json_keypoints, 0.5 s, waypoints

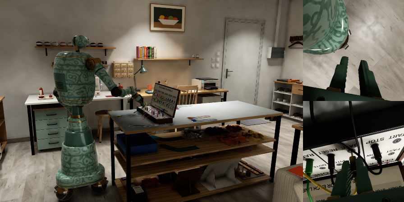R 482 -427 882, 56 -32 -76, 50 87 0, 10. L 106 260 554, -19 0 -98, -1 100 0, 20. Base. Camera -1311 -1936 1404, 77 60 -20, 62 -79 1
{"right": {"points": [414.6, -388.5, 973.7, 474.3, -440.0, 882.0, 489.3, -413.8, 882.0]}, "left": {"points": [128.3, 259.5, 672.0, 105.4, 279.4, 554.2, 105.6, 239.6, 554.1]}, "base": [0.0, 0.0, 0.000]}

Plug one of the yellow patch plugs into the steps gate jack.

{"right": {"points": [414.6, -388.4, 961.0, 476.7, -435.6, 869.3, 486.7, -418.3, 869.3]}, "left": {"points": [128.4, 259.5, 671.9, 105.4, 279.4, 554.2, 105.7, 239.7, 554.1]}}
